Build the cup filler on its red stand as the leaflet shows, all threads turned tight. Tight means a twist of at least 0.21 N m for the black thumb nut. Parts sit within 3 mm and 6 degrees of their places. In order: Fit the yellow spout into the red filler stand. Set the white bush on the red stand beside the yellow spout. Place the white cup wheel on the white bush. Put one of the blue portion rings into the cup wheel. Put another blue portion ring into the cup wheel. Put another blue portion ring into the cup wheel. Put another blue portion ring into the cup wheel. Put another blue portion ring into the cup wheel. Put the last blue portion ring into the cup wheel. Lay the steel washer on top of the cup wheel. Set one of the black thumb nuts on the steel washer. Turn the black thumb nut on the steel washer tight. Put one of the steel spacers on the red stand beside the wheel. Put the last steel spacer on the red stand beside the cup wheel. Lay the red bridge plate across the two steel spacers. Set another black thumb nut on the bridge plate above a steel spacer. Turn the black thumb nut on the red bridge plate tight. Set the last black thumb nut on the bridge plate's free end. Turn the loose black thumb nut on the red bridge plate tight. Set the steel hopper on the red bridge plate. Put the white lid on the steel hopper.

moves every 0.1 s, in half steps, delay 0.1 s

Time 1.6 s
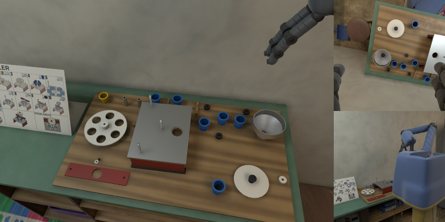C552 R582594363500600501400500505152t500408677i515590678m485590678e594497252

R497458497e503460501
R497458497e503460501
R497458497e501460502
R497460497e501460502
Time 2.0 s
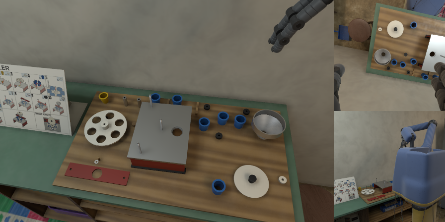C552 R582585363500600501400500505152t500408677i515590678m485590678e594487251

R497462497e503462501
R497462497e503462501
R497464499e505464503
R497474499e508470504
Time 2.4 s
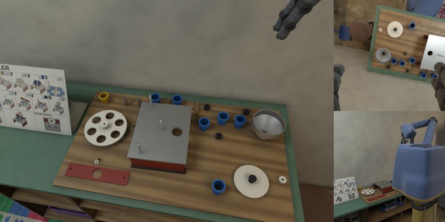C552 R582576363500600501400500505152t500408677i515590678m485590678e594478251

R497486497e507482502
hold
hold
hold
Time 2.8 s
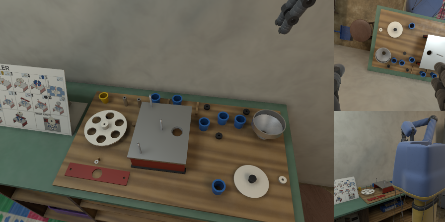C552 R582574363500600501400500505152t500408677i515590678m485590678e595474252

hold
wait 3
R499500496
R502500493500502500500
R504500492
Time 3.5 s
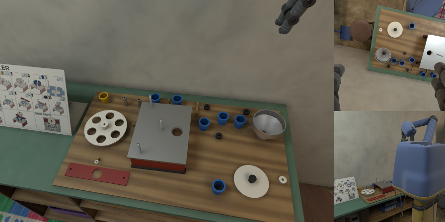C552 R583574363500600501400500505152t500408677i515590678m485590678e594474252

R506500492503502501500
R507500489503504501500
R508500487503504501500
R508500487503504501500
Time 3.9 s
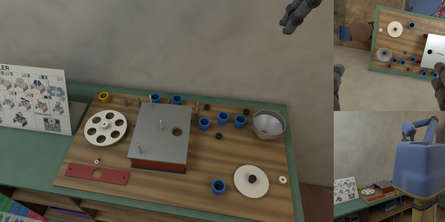C552 R584574362499600502400499507152t500408677i515590678m485590678e596475249

R511502488501506502500
R513502487501506502500e509506482
R514502485503506503500e510508478
R515502480503506503500
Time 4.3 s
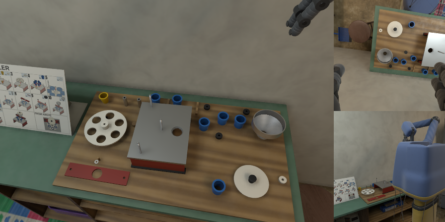C552 R588574359497600503401497511152t500408677i515590678m485590678e599477246

R517504480503506503500
R519506481503508503500
R519508481503508503500
R518508479501508504500e517516474
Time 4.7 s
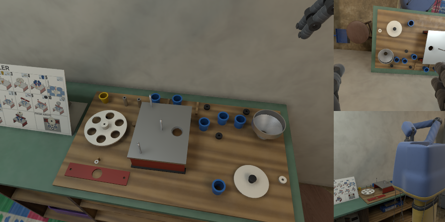C552 R592575356495600506402494517152t500408677i515590678m485590678e603481240

R518510477501508504500e516516472
R516510478504508505500e521522468
R517512475504508505500
R517514475504510505500
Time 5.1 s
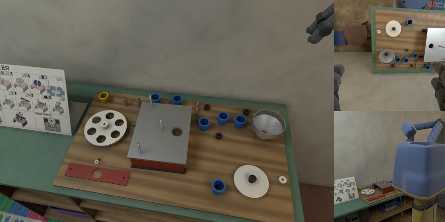C552 R597578352491599509403490522152t500408677i515590678m485590678e607485233

R518518477502510506500
R516518478502510508500
R516518478502510508500e523532467
R513520477502510508500e521530468
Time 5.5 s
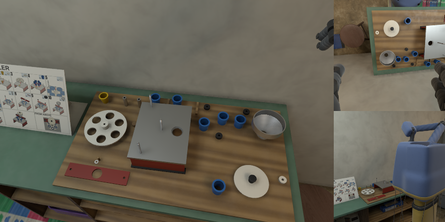C552 R601581347487598512406484529152t500408677i515590678m485590678e613492226

R511524477502508508500
R510526480502508508500
R508528480502508508500
R505530482503510510500
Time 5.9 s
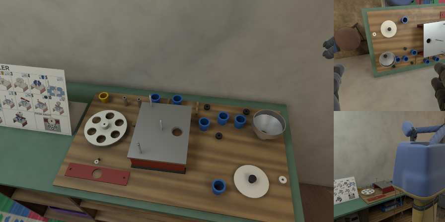C552 R604587343481597515409477535152t500408677i515590678m485590678e618500219

R501532483503510510500
R499532485503508510500
R498532488501508510500
R494534489501506510500
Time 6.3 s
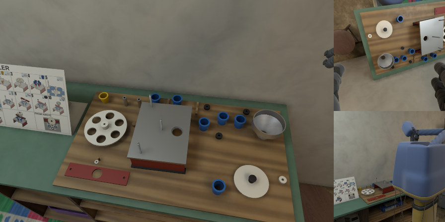C552 R605594340475595518414470541152t500408677i515590678m485590678e625511213

R491538492501506510500
R487538494502506512500
R486538496502506512500e526562489
R482540497501506510500e525566494
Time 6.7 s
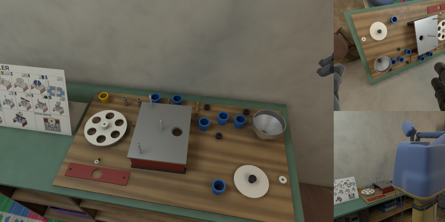C552 R604602339468592521419462544152t500408677i515590678m485590678e630522210

R479542501499506511500e525566498
R476544504500504513500e522564503
R473544507500502513500e521564508
R470546510499502511500e521566512
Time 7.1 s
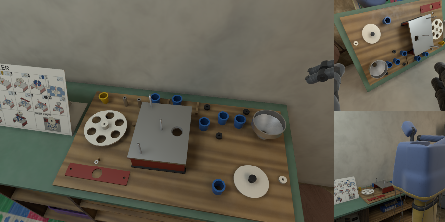C552 R599611340460589522424454547152t500408677i515590678m485590678e635537209

R468546512499502511500e519564513
R465546514497502511500e518564517
R459544516497502511500e515564527
R454544519497500511500e514564531
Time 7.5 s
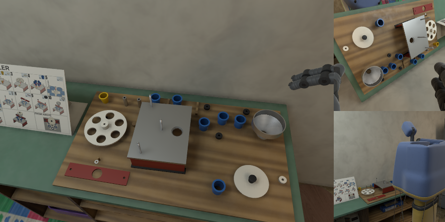C552 R592621343453585522429449549152t500408677i515590678m485590678e639552213

R451542523497498509500e514558535
R449540523499498509500e509558539
R444538522499498509500e506554538
R440536524496496508500e509550546
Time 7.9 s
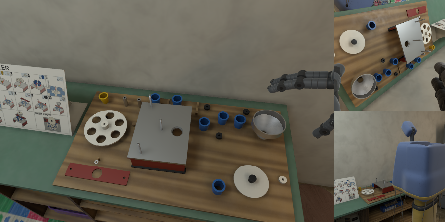C552 R582630349446582520433444549152t500408677i515590678m485590678e642566221

R437536525496496508500e505550553
R437532527497494505500
R433526526497494505500
R430526525496494506500
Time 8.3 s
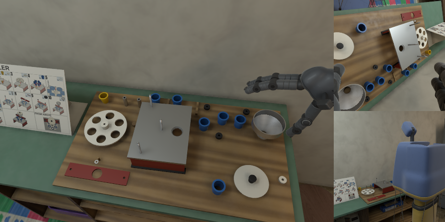C552 R569637355442580515434442548152t500408677i515590678m485590678e643577233

R430522525497494503500e498530558
R428520524497492503500e495522561
R422516526499492503500e494518565
R424516525498492501500e490520566
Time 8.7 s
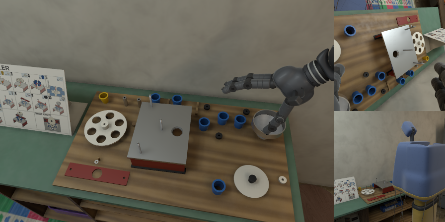C552 R554642360439578510433442546152t500408677i515590678m485590678e643584246

R431512521497492499500e489512563
R430510519497490499500e487508570
R432506516497492497500e486502566
R434506515497492497500e484500566
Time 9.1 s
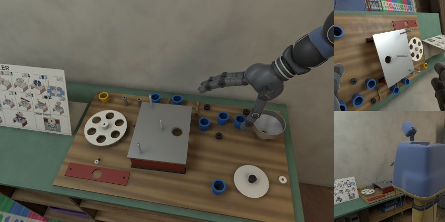C552 R540644365439579504430443543152t500408677i515590678m485590678e640588262

R434504515499490496500e482496567
R435504513498490494500e479490566
R439502512500492494500e481488563
R440502509500492494500e479486559
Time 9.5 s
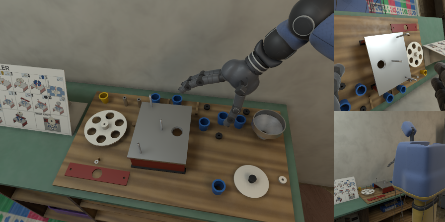C552 R525646369442581498425447539152t500408677i515590678m485590678e636587278

R444502508499492492500e478476560
R447500507499492492500e477476558
R449498506499492490500e476472554
R453498503501492489500e473470553
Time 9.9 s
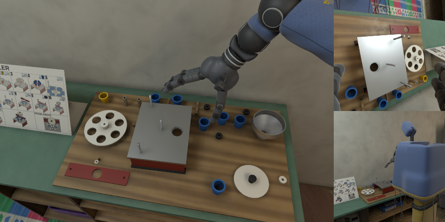C552 R513646371447584494420452535152t500408677i515590678m485590678e630582292

R457496504501492489500e473468551
R459496505501494489500e476462548
R463504502501494489500e472464543
R465496503503494489500e471460541
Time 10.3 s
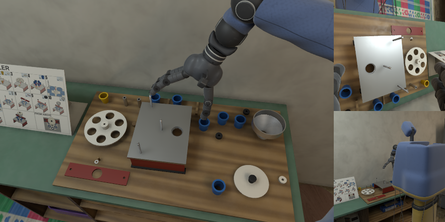C552 R505645372454588492414458530152t500408677i515590678m485590678e624575304

R469496502502494487500e473460540
R472496503502496487500e473458538
R475500502502496487500e473460534
R477496501502496487500e473458532
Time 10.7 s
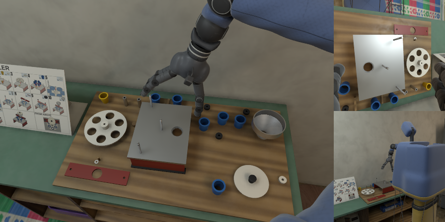C552 R499645373463592491410466526152t500408677i515590678m485590678e617567313

R482496502503496489500e471460528
R484496501503496489500e471458526
R486496502503496489500e470458525
R488496502504496486500e473456521
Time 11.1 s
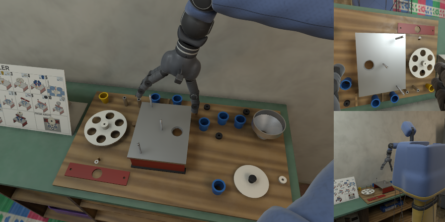C552 R495644374471595491406474523152t500408677i515590678m485590678e611557320

R490496501504498486500e471462522
R490494501503498489500e476460516
R492494502503498489500e475458514
R496496501503498489500e475466514
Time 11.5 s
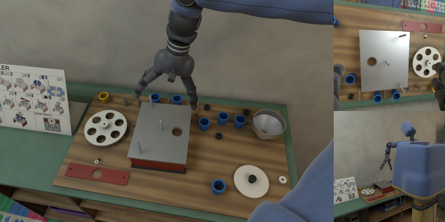C552 R494643375480598493404482521152t500408677i515590678m485590678e604549325

R496496501503498491500e477470512
R497496503503498491500e478466509
R499494503505500490500
R498494501503500491500e481470506
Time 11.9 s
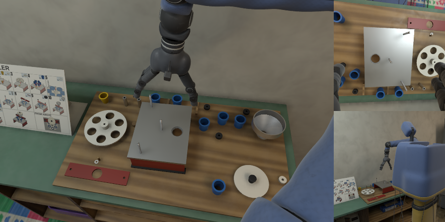C552 R494642376487599495403488519152t500408677i515590678m485590678e599541328

R498494501503500491500
R501494502503500491500e481470506
R501496502502500493500
R500496500502498493500e486476502
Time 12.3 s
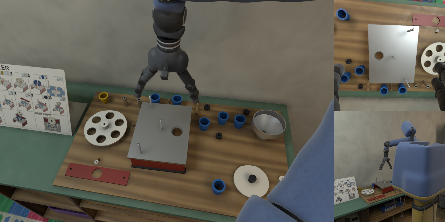C552 R494641377494600498402494519152t500408677i515590678m485590678e594535329

R502498499502498493500
R500494500503500495500e489482499
R500496500503500495500e490484501
Re492486501
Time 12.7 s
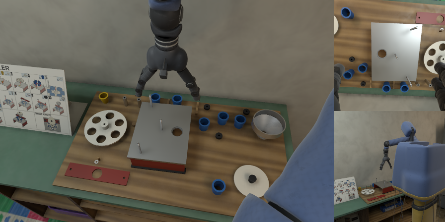C552 R495640378498600499402498518152t500408677i515590678m485590678e591530330

R498498501501500497500
hold
R499498498501500497500
hold
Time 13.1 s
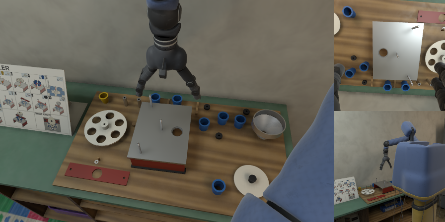C552 R495640378499600500402499518152t500408677i515590678m485590678e589528330

hold
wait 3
R494502496
hold
hold
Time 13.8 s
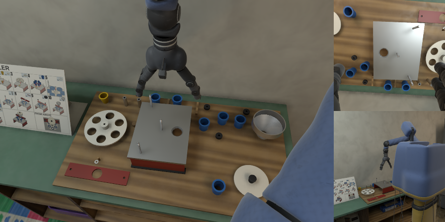C552 R495640378500600500402500518152t500408677i515590678m485590678e589528331

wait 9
R496502499t500501500i500499500m500499500
R485510507500504500500t500509500i500491500m500491500e485484505
R474520517500508500500t500512500i500488500m500488500e465474516
R459530530500510500500t500511500i500489500m500489500e454490532
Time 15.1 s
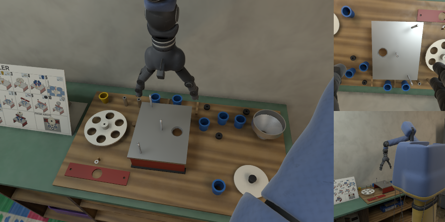C552 R494641379500600500402500520149t500413677i515585679m485585679e587526331

R448540540500514500500t500509499i500490499m500490499e450514546
R438550548502516499500t500507500i500489500m500489500e440528555
R431556554502516499500t500506500i500489500m500489500e435534559
R430558555502516499500t500506500i500488500m500488500e433538558
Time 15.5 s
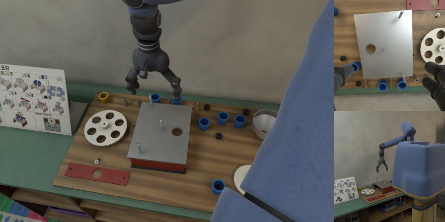C552 R482650389500600499405501530123t500425677i515571678m485571678e575527341

R428558555503516501500t500507500i500489500m500489500e430540555
R429556553503514501500t500507500i500489500m500489500
R430556555503514501500t500508500i500488500m500488500
R428558555502516499500t500508500i500488500m500488500
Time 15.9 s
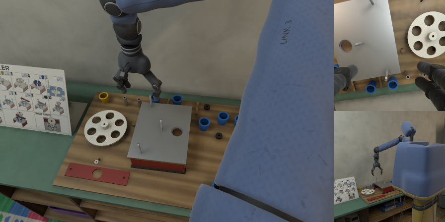C552 R467663401500600499409501541102t500433677i515557678m485557678e558535354

R428558555502516499500t500509500i500488496m500488496
R428556557504514501500t500509500i500488490m500488490e422546538
R428556557504514501500t500510500i500488484m500488484e423554536
R428556557503516501500t500509499i500493488m500493488e423566534
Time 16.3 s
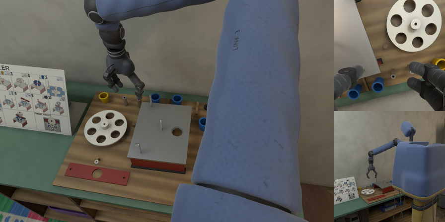C552 R452675414501600499414501551075t500444677i515541672m485541672e541546363

R430558557503516501500t500511494i500497493m500497493
R428558557504516501500t500512488i500498496m500498496
R428556555504516499500t500512484
R428556555504514499500t500510493i500497498m500497498
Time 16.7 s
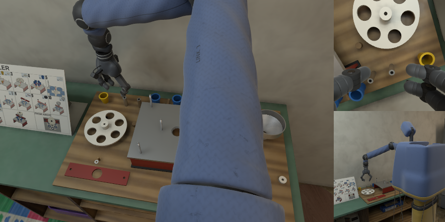C552 R436688427500600499421501562054t500458669i515535661m485535661e523560370

R430556557504514501500t500507502i500494498m500494498
R437552550503516501500t500498503i500501500m500501500e410554507
R447544543503516501500t500499494i500502500m500502500e417544502
R458530533504512501500t500498494e436536498
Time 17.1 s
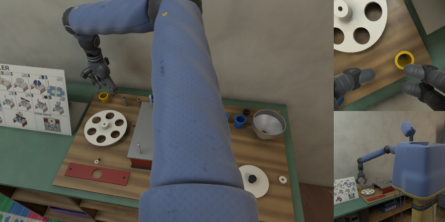C552 R422700438500600499429501570045t500464666i515532660m485532660e502572373

R471522522504508499500t500501494
R486512509502504499500
R495500504503502501500
hold
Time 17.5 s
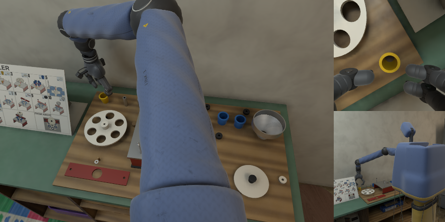C552 R417703443501600500433500574047t500465659i515534660m485534660e491577372

R499500498
R497502497
R494514496
R494528494
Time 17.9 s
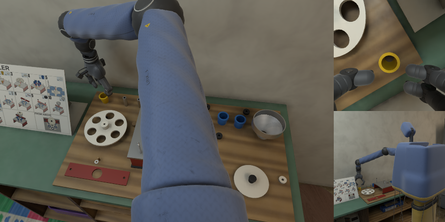C552 R417704443500600501433499574047t500465658i515534660m485534660e492578372

R494538494
R494542494
R496534493
R496524495
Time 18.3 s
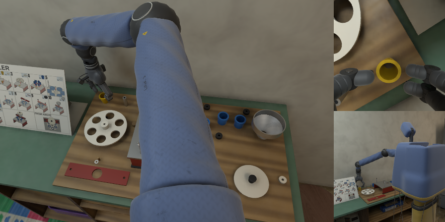C552 R416712442500600500433500574047t500465658i515534660m485534660e490583372

R498512494
hold
R499500498
hold
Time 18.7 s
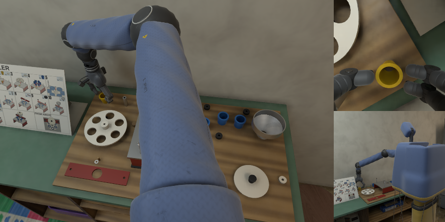C552 R416714441500600501433500574047t500465658i515534660m485534660e490585372

Rt500503500i500496500m500496500
Rt500510500i500489500m500489500
Rt500501500i500499500m500499500
Rt500503500i500498500m500498500
Rt500499500i500499500m500499500
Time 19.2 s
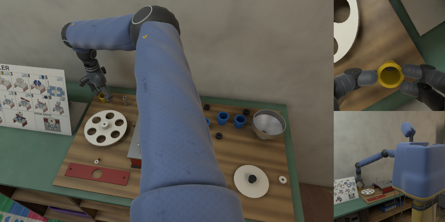C552 R416714441500600501433499574035t500471659i515528660m485528660e490585372

Rt500502499i500496499m500496499
Rt500503499i500496499m500496499
Rt500504500i500496500m500496500
Rt500501500i500499500m500499500
Rt500502499i500498500m500498500
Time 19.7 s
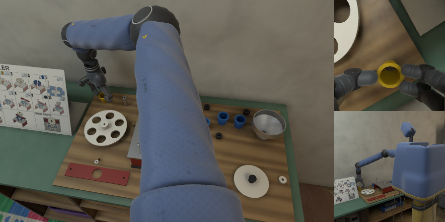C552 R416714441500600501433499574034t500471659i515527660m485527660e490585372

hold
Rt500504499i500497499m500497499
hold
R499496496
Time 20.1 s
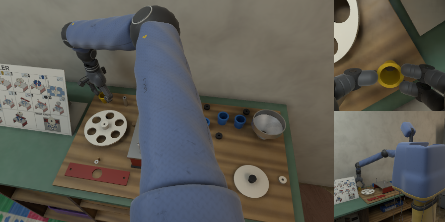C552 R416714441500600501433499574034t500471658i515527660m485527660e490585372

R499492498
R499488498
R499484498
R499480498
